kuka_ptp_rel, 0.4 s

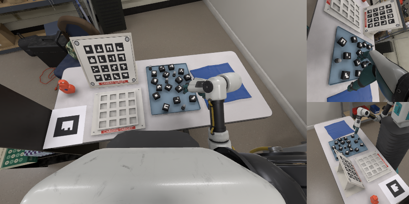R joints 0 14 128 32 -97 -54, 389 -230 143, 19 -24 -95, 44 89 -14, 95, tips 15 -9 124, 24 100 125, 6 103 125, -10 40 66, -21 39 60. Torso joints 415. Base. Head 0 63. Camera 56 -4 717, 45 0 -89, -1 -100 0

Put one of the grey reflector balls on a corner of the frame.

PTP_REL {A1 0.08, A2 1.96, A3 -2.13, A4 6.01, A5 0.03, A6 -1.97}
GRIP(57.1)
SET_thumb({thumb_x 0.0, thumb_y 15.4, thumb_z 0.3})
SET_index({index_x -0.1, index_y -13.8, index_z 0.3})
SET_middle({middle_x -0.1, middle_y -14.4, middle_z 0.0})
